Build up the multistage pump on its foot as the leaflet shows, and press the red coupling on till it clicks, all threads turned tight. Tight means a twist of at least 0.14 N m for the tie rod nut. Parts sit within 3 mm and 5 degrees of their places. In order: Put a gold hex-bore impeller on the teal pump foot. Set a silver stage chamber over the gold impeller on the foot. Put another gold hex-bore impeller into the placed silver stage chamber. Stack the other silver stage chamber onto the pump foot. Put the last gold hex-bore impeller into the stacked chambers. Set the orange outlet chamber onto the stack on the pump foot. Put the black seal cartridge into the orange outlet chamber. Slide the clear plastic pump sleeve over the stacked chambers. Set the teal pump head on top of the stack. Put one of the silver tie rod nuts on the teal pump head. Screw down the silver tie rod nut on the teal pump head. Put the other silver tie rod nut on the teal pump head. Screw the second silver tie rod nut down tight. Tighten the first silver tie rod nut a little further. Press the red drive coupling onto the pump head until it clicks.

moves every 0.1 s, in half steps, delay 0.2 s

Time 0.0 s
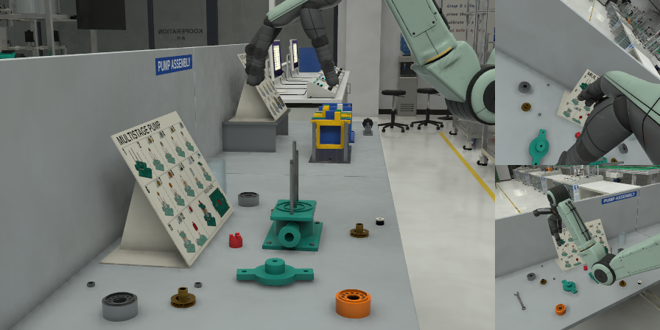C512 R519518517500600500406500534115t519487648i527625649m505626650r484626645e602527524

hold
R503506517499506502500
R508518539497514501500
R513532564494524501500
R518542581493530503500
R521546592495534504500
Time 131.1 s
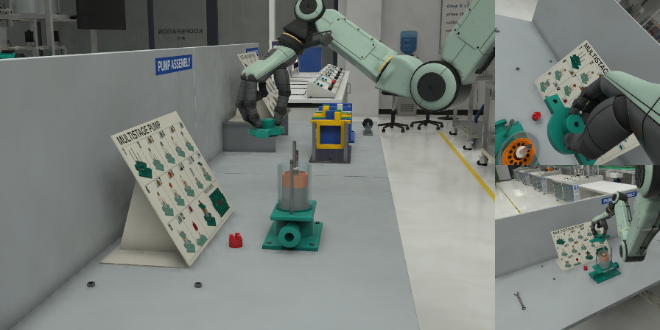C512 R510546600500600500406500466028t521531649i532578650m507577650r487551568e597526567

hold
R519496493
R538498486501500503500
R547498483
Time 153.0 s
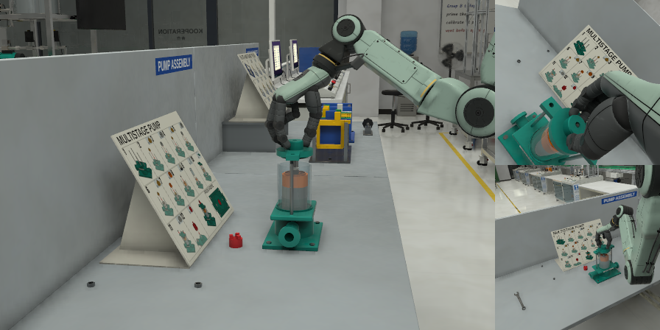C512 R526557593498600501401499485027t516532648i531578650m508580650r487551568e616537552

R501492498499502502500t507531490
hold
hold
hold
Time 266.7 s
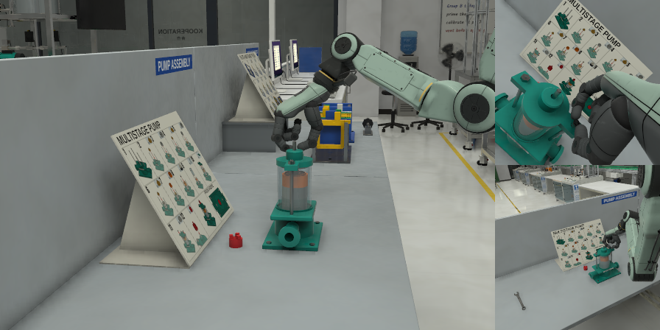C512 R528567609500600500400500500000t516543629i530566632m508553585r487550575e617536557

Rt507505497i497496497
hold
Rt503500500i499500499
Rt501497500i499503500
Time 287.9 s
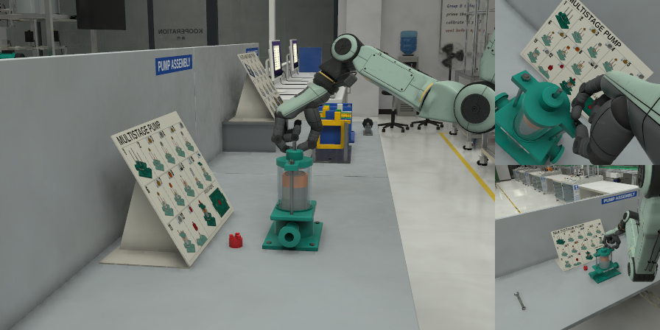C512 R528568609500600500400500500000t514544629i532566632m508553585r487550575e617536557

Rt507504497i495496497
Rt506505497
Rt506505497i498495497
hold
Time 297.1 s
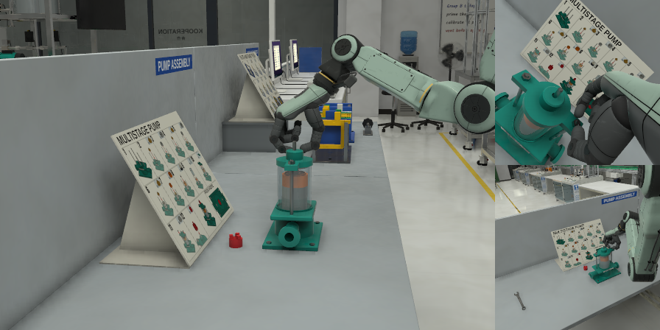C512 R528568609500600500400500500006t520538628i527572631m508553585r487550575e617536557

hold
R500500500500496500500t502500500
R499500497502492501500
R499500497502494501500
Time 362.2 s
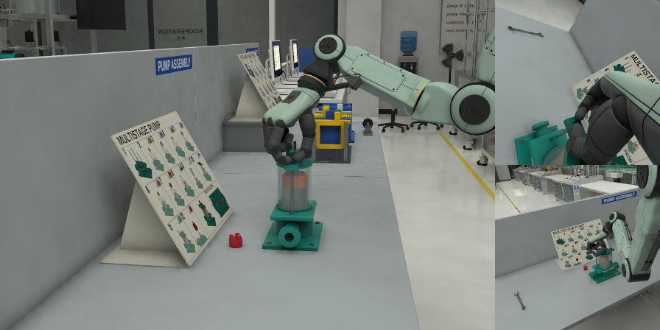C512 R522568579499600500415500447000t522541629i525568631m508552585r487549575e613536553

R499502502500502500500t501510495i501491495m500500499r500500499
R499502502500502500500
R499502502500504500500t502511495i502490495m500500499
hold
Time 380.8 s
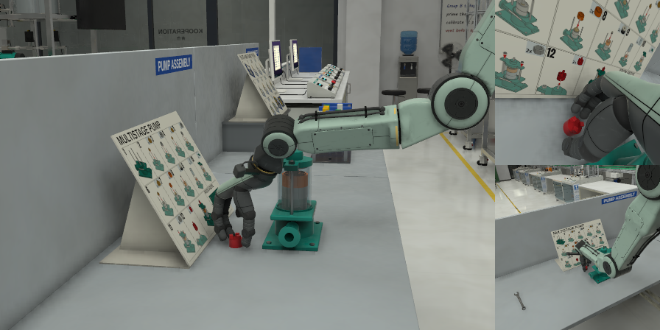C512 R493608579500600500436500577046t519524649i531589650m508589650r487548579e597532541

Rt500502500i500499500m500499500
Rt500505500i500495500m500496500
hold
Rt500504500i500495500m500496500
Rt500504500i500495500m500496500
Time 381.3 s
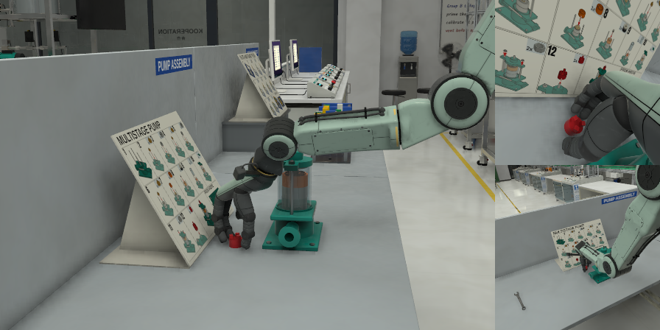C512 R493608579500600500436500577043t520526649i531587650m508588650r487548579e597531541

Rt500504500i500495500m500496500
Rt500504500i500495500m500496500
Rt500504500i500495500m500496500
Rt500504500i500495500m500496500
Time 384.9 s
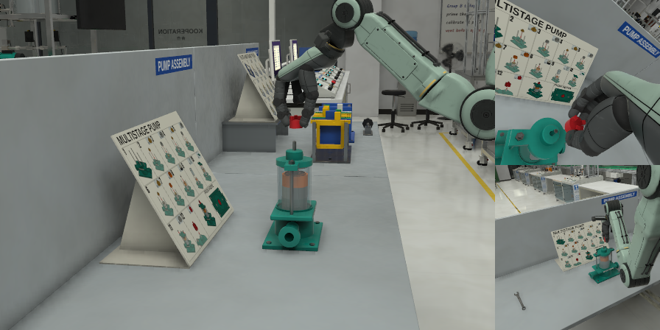C512 R529546599499600499423499564020t519537648i531575650m508576649r486552568e616538547

R498508499
hold
hold
R492500487500508500500
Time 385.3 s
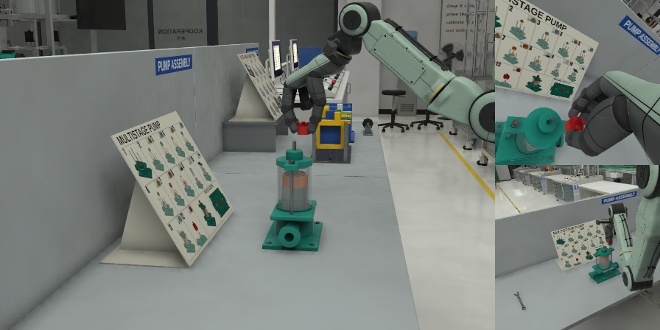C512 R531550600500600500422500563020t520537648i531575650m508576649r486552568e620539546

R480502472500518500500
R476506470500520500500
R480506472500518500500
R486508481500512500500
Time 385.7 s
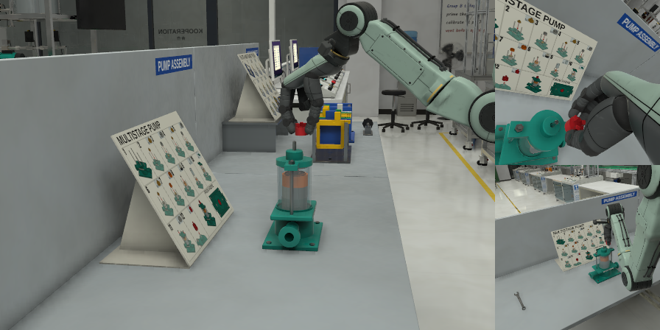C512 R529550598500600500427500568020t520537648i531575650m508576649r486552568e619539545

R492512490500506500500
R498514496
R500514500
R500510500
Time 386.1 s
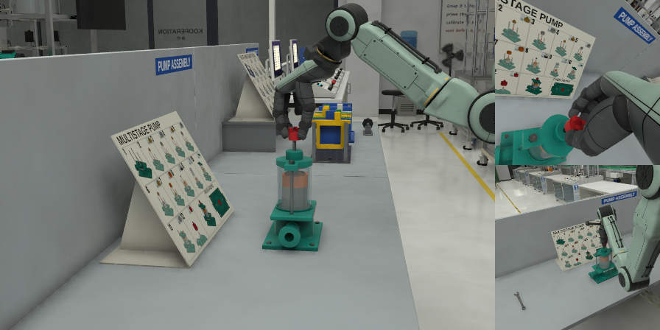C512 R526553593500600500434500575020t520537648i531575650m508576649r486552568e618539543

hold
hold
Rt504533487i497482493m499485494
R503510499t505540483i496478492m499482492
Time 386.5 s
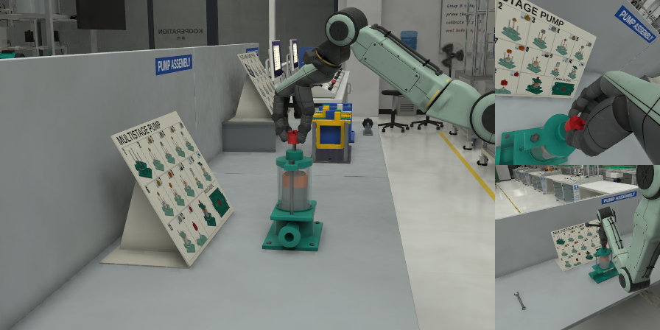C512 R526554593499600500434499575020t520537648i531575650m508576649r486552568e618539543

R503516499t506541481i496478491m499481491
R503518499i496478491
R502520501t505540482i497477491
R502518501
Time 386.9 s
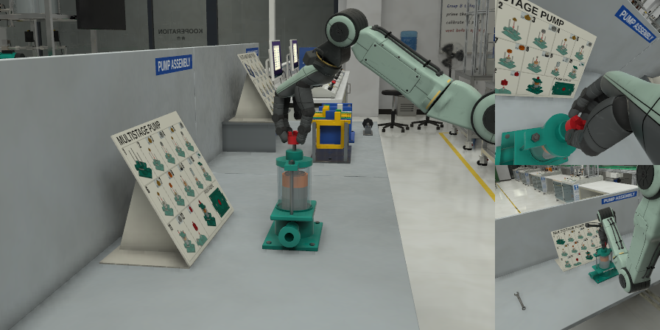C512 R526555593499600500434499575019t520538648i531575650m507576649r486552568e619539543

R503520502
R503522499
R502522501
R502524501t501539482i495480492
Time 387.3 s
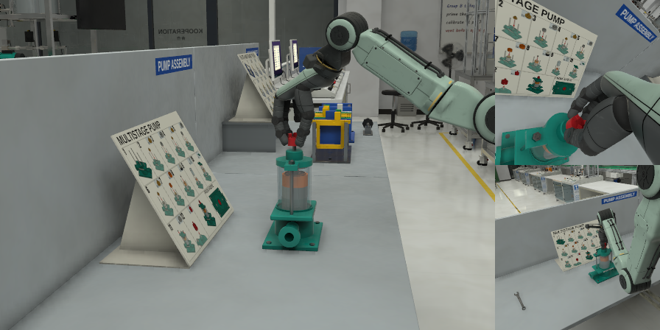C512 R526556593498600500434499575017t523538648i533573649m506575648r486552568e619539542

R502526501t502540481i495481492m501482492
hold
R503520502
R503524502
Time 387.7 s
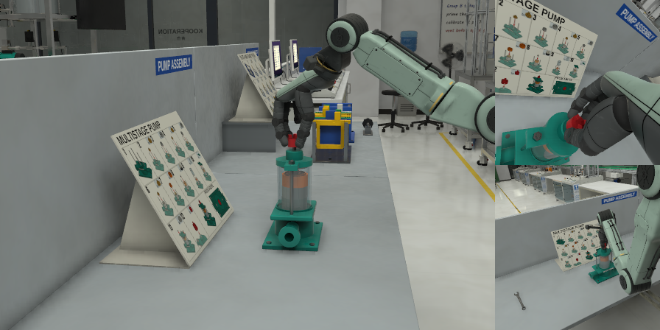C512 R526557593499600500434499575017t523538648i532573649m506575648r486552568e620539542

hold
hold
R499508502499500497500
R502512501
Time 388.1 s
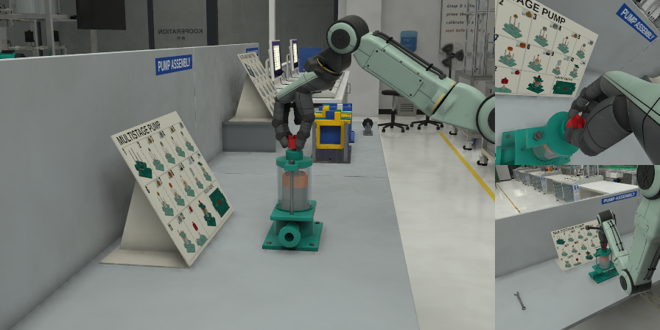C512 R526557593498600501434498575017t523539648i532573649m506576648r486552568e620539542

R503510502
R503504502
R501500503
R502496501
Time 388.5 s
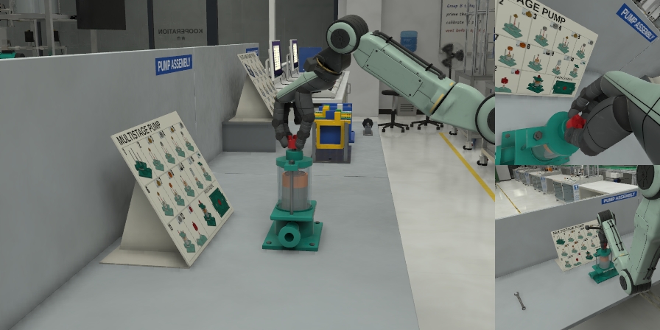C512 R526557593499600501434499575017t523539648i532574649m506576648r486552568e620539542

R503496502498500499500
hold
hold
R503498499
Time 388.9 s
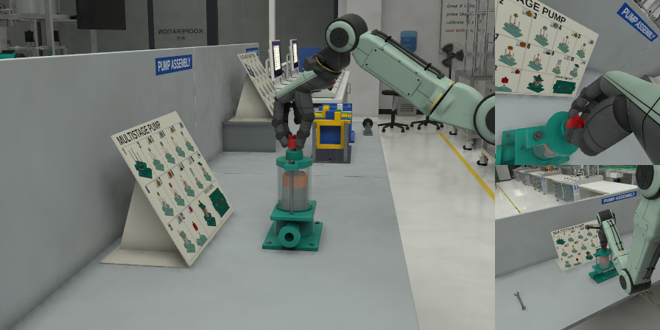C512 R526557593499600500434500575017t523539648i532574649m507576649r486552568e620539542

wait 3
Rt501525491i497488496m500488495
Rt500504499i499498499m500498499
Rt500499500i500501500m500501500
R502500501
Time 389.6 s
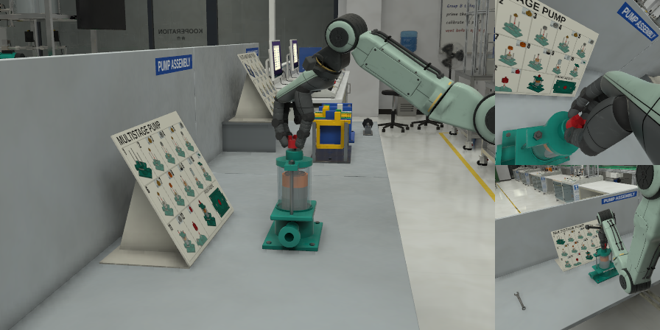C512 R526557593499600500434500575017t523539648i532574649m506576649r486552568e620539542

Rt500499500
Ri499500500m500501500
Rt500497500i500503500m500504500
Rt498491500i499508500m501509500r500498505
Rt497490500i499509500m502509501r500499506
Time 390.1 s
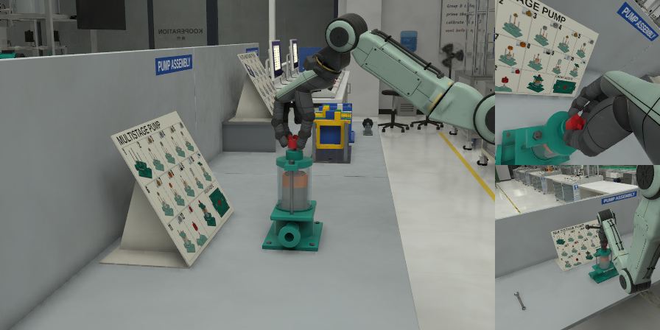C512 R526557593499600500434500575023t523536648i532577650m506579649r486552568e620539542

Rt497494500i499506500m502505501r501499506
Rt498499500i499501500m501500500r501499506
Rm500497500r500498505
Rr500498504
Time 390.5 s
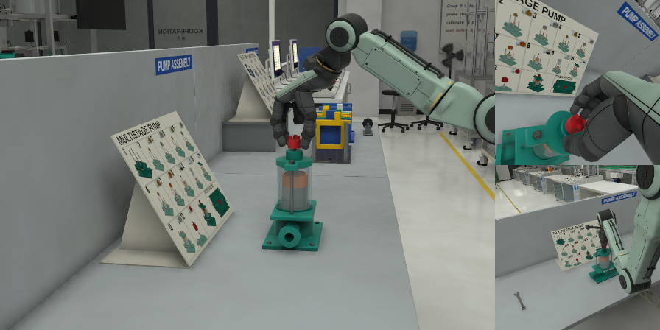C512 R526557593500600500434500575041t521527648i531586650m508588650r486551573e620539542

hold
hold
R500474500r500500501
R500446500t500497500i500503500m500503500
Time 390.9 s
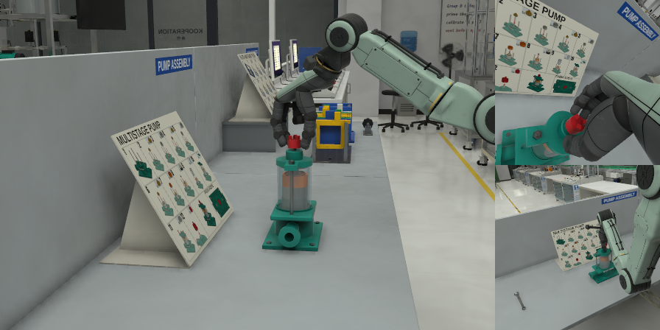C512 R526557593500600500434500575038t520528648i531585650m508585650r487548579e620539542

R499432502
R499428502m500503500
R500424500
R500424500
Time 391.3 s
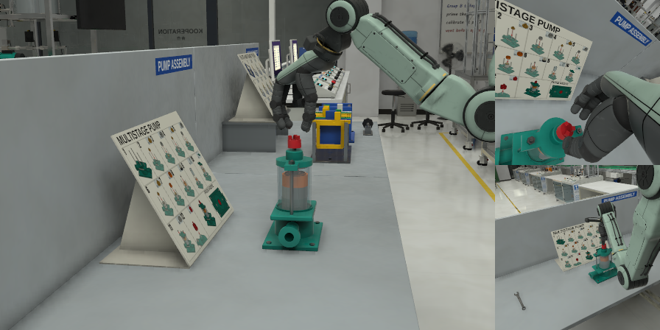C512 R526545593499600500434500575043t520525648i531587650m508587650r487548580e615538544

R500438500
R500458500
R500480500
hold
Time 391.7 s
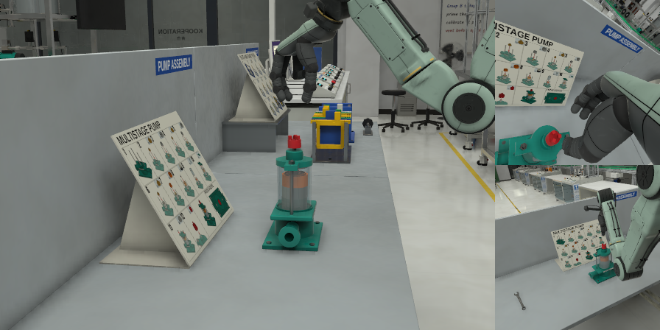C512 R526531593499600500434499575044t520525648i531588650m508588650r487548580e606534548

hold
hold
hold
hold
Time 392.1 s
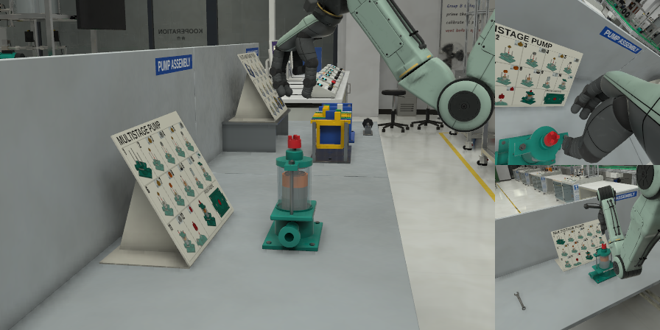C512 R526529593499600500434500575044t520525648i531588650m508588650r487548580e605534549

hold
hold
hold
hold
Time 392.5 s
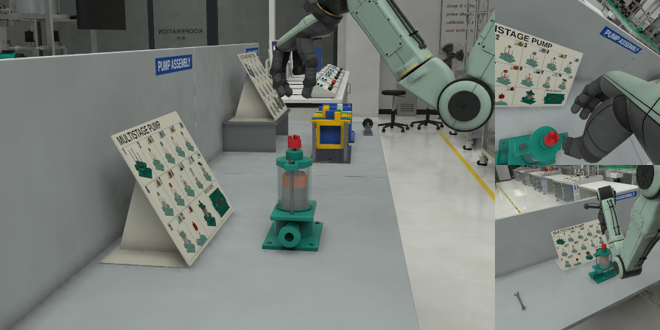C512 R526529593500600500434500575044t520525648i531588650m508588650r487548580e605534549

hold
hold
hold
hold
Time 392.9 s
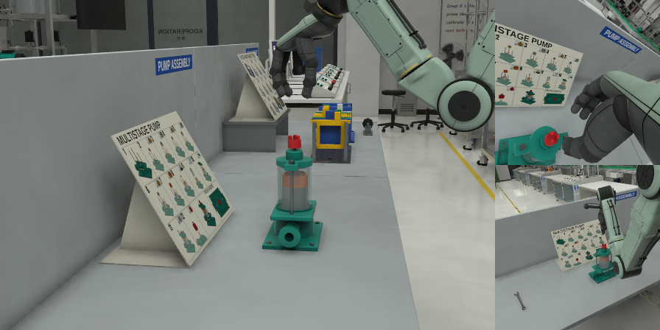C512 R526529593500600500434500575044t520525648i531588650m508588650r487548580e605534549

done
